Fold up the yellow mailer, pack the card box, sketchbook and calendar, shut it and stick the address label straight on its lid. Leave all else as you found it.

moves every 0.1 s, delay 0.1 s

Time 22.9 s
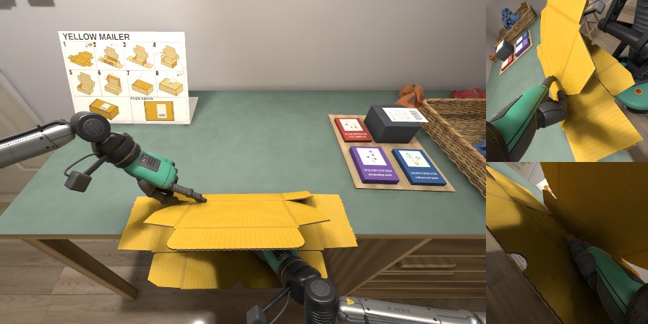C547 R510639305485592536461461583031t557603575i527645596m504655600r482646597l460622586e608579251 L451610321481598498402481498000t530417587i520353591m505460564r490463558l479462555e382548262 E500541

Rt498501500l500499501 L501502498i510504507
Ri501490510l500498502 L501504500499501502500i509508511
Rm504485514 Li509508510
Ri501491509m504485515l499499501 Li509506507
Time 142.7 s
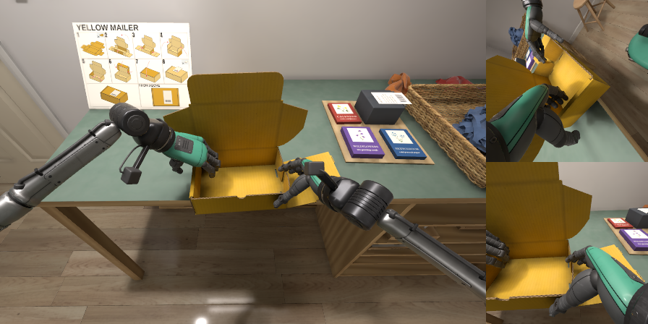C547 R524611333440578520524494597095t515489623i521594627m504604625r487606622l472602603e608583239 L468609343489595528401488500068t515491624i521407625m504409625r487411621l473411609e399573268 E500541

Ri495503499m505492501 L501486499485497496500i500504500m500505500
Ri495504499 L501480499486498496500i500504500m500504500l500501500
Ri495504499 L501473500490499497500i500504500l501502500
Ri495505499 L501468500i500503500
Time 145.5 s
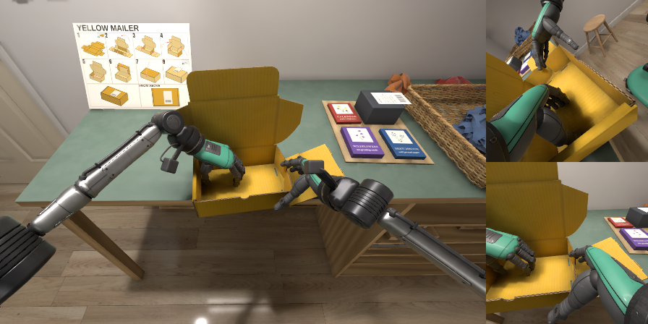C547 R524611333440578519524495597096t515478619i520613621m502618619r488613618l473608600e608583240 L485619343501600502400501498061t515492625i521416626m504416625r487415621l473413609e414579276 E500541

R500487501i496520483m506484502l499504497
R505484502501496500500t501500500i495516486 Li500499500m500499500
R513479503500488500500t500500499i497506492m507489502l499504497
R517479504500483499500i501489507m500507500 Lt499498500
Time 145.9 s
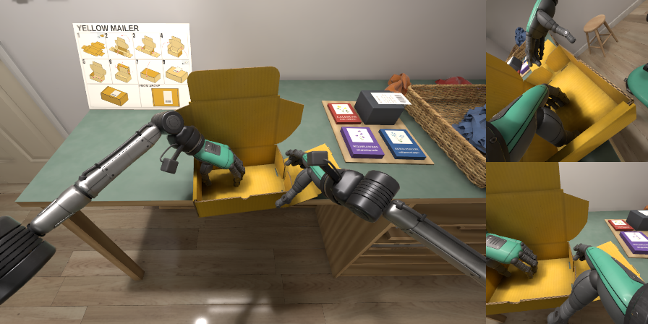C547 R525606333440578517521495598096t516478618i517632607m506605620r487617615l472611597e610580243 L485619343501600502400501498061t515491624i521415626m504415625r487415621l473413609e414579276 E500541

R518480506503482498500i502485511m498512500
R518484507505482497500t499499500i502488509m498511499
R517488508506483497500i502493505m498506499
R517490508507484497500m499502499 Li500501500
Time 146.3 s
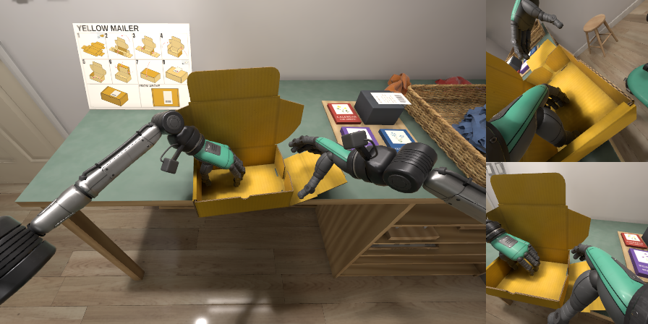C547 R532597335440580504495492600096t515478617i519619616m505615620r487618615l472614595e620564245 L485619343501600502400501498061t515491624i521415625m504415625r487415621l473413609e414579276 E500541

R516492508508484496500 Lm500501500
R516492509509484496500
R515493508509484496500
R515494508509484496500
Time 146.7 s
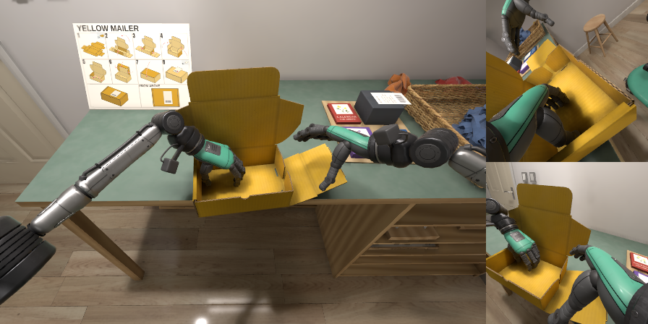C547 R539593338444583499471481594096t515477617i521616618m504617619r487618615l472614595e622558246 L485619343501600502400501498061t515491624i521416625m504415625r487415621l473413609e414579276 E500541

R514495508509484496500
R514494508509484496500 Lt499497501m501500501
R515494508509484496500
R515494509509484496500
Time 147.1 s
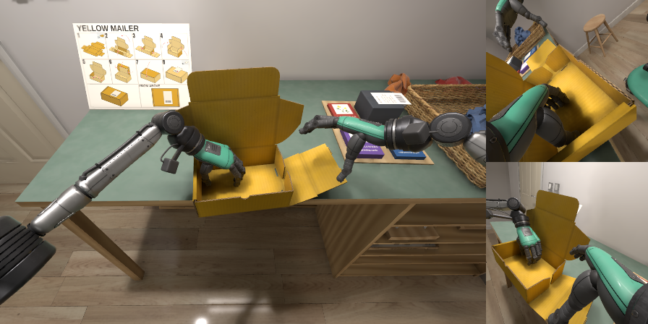C547 R546591340449586498449472581096t515477617i521616618m504617619r487618615l472614595e621560248 L485619343501600502400501498061t515491624i521416625m504415625r487415621l473413609e414579276 E500541

R515495509509484495500
R515495508509485495500
R515494508508485496500 Lt500498500i500502500m500501500
R515494508508484496500 Lt500494500i500504500m500502500
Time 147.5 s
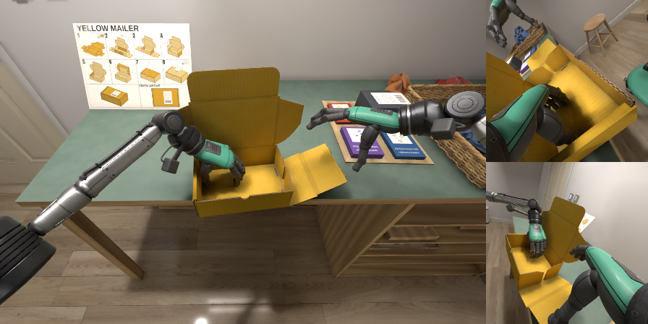C547 R553588344455589498430466562096t515477617i521616618m504617619r487618615l472614595e618563252 L485619343500600502400500498060t515491625i521416625m504416625r487415621l473413609e414579276 E500541

R515495508509484495500 Lt500493500
R515495508509485495500
R514494508509485496500
R515494508509484496500 Lt500494500
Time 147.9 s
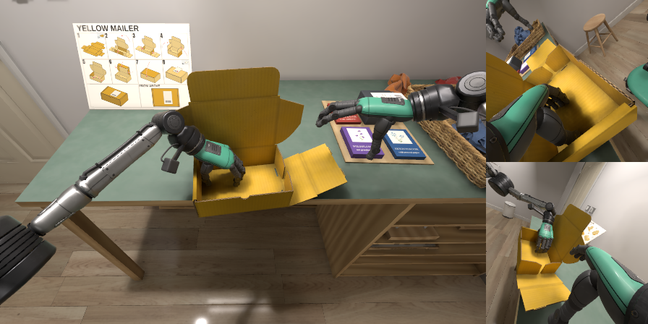C547 R559586346460592500417464542096t515477617i521616618m504617619r487618615l472614595e614564259 L485619343500600502400500498060t515491625i521417625m504416625r487415621l473413609e414579276 E500541

R515495508509484495500 Lt500495500i500502500
R511496507506488496500 Lt500496500i500501500m500501500
R505498504 Lt500497500
Lt500498500
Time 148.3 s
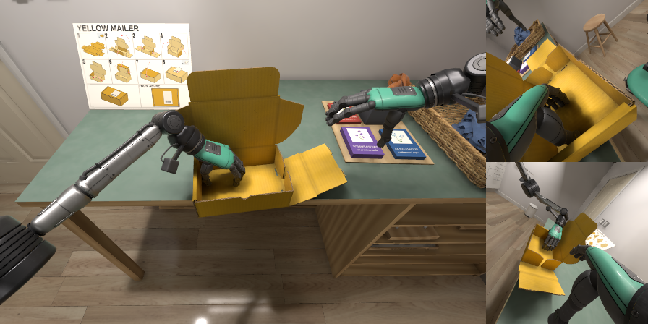C547 R565583349465594504408465516096t515477617i521616618m504617619r487618615l472614595e610563267 L485619343500600502400500498059t515491625i521417625m504416625r487415621l473413609e414579276 E500541

R500501501500500500500 Lt500499500i500499500
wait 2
Rt500501500 Lt500499500m500499500
Rt501503502i500497502m500498501r500499500
Rt500506504i500493504m500495503r500497502l500499501
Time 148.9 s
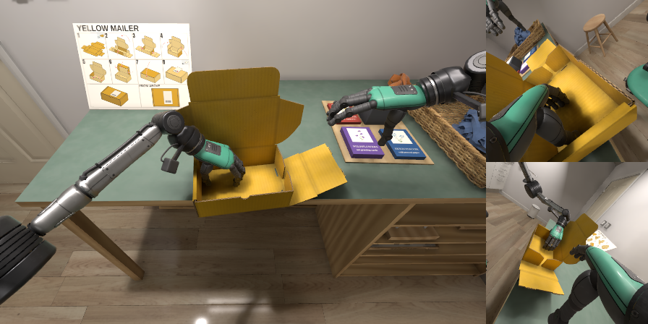C547 R566583349465594504407465513096t515477617i521616618m504617619r487618615l472614595e610563267 L485619343501600502400501498060t515491624i521417625m504416625r487415621l473413609e414579276 E500541

Rt502509505i500489506m500492505r500493504l500495504
Rt500509504m500492505r500493505l500493505
Rt500506503r500492504l500493505
Rt499502501i500499501m500497502l500495503
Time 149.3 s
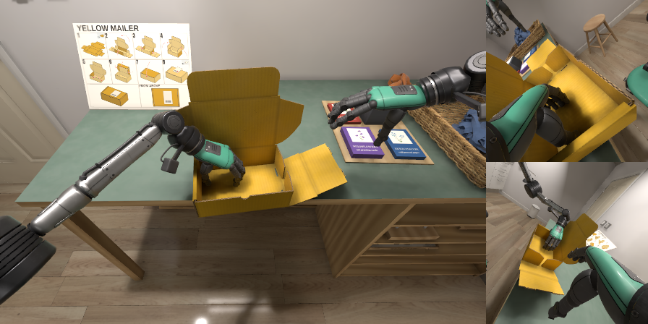C547 R566583349465594504407465513096t516485622i521607623m504610624r487612619l472609599e610563267 L485619343501600502400501498060t515491624i521417625m504416625r487415621l473413609e414579276 E500541

hold
hold
R506507505503499501500t500507501i500490501m500494500r500493500l500496503
R511514509506498502500t500512501i500485501m500489499r500488500l500492505
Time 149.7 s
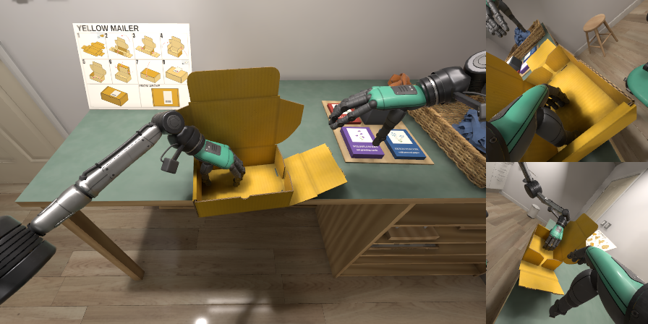C547 R566583350465594504407465513096t515488623i521605624m504607626r487606621l472604602e610563267 L485619343501600502400501498060t515491624i521417625m504416625r487415621l473413609e414579276 E500541

R513517510507497503500t500516501i500486500m500489500r500487500
R513517510506497503500t500513500i500489500m500488500r500487500l501494503
R512517509506498503500t500513500i500495500m500487500r500487500l501492503
R511518509505498502500t500506500i500494500m500488500r500494500l501491503
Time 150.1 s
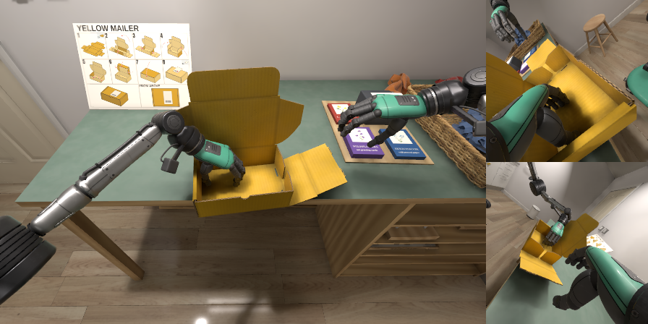C547 R572590353461591512409460506069t515505624i521587625m504592625r487590621l472596607e608565269 L485619343501600502400501498060t515491624i521417625m504416625r487415621l473413609e414579276 E500541

R510521507504498502500t500505500i500495500m500495500r500495500l500490502
R509521506503499502500t500501500i500499500m500501500
R507522504502499502500t500507500i500498500m500499500
R505522503t500501500m500498500
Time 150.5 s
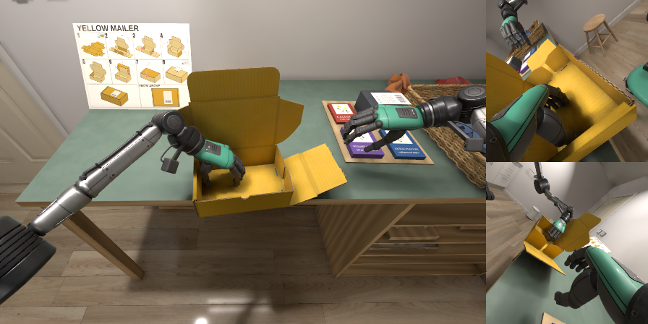C547 R575598356457589516410457501058t515511624i521583625m504584625r487583621l473585609e605567271 L485619343501600502400501498060t515491624i521417625m504416625r487415621l473413609e414579276 E500541

R504523503500500501500t500503500i500497500m500498500
R504523502t500498500i500499500m500498500
R501523501500500501500m500499500
R498523501i500501500
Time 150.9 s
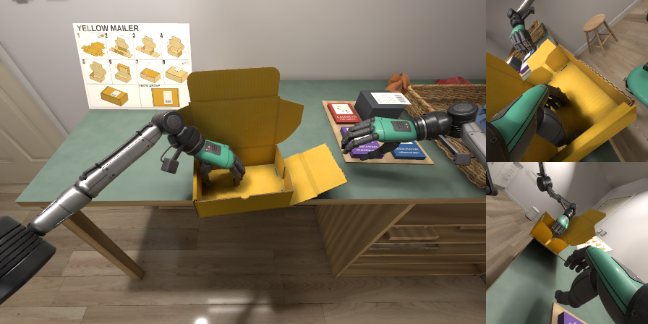C547 R577608356455588516411455500053t515513624i521581625m504582625r487583621l472584609e602568273 L485619343501600502400501498060t515491624i521417625m504416625r487415621l473413609e414579276 E500541

R493521501
R490518500
R493511500
hold
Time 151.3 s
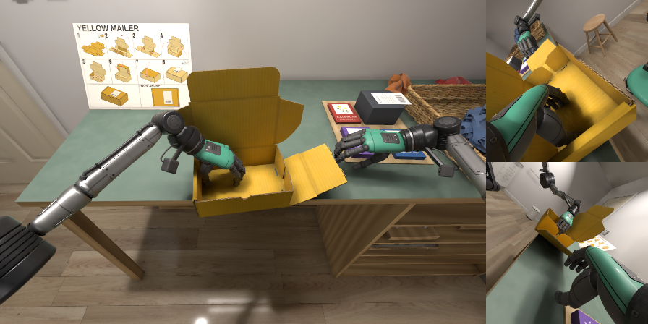C547 R575617356455588516411454500054t515512624i521582625m504582625r487583621l472584609e599571274 L485619343501600502400501498060t515491624i521417625m504416625r487415621l473413609e414579276 E500541

hold
hold
R489501499e505503494
R478500498500500501500
R476495497500500503500
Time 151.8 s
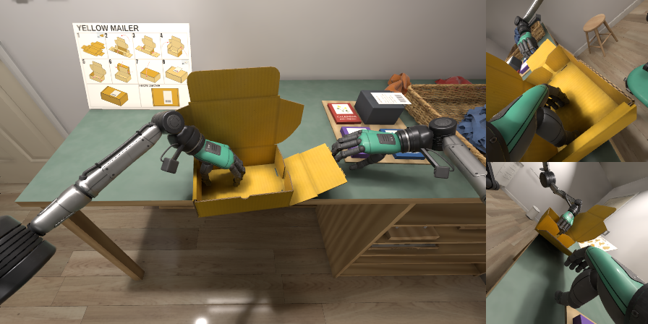C547 R571617355455588516411454500054t515512624i521582625m504582625r487583621l472584609e599571272 L485619343501600502400501498060t515491624i521417625m504416625r487415621l473413609e414579276 E500541

R480488498500500505500
R482485498500500505500
R483483499500500506500
R483481499500500506500
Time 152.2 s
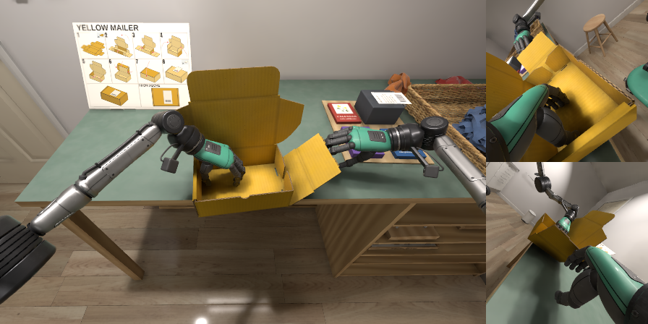C547 R562611354449585517414449500054t515512624i521582625m504582625r487583621l472584609e601574269 L485619343501600502400501498060t515491624i521417625m504416625r487415621l473413609e414579276 E500541

R482482498499500505500
R480483498
R479485498500500500500
R478487498500500499500
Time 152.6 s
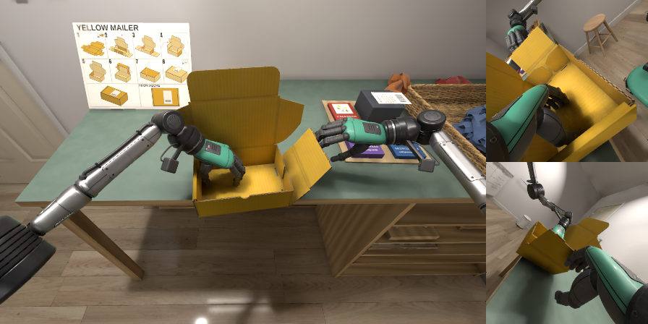C547 R554603353445582516417444501054t515512624i521582625m504582625r487583621l472584609e601576267 L485619343501600502400501498060t515491624i521417625m504416625r487415621l473413609e414579276 E500541

R477488498500500498500e503498498
R475490498500500497500
R476491498500500497500
R485495499m500501500
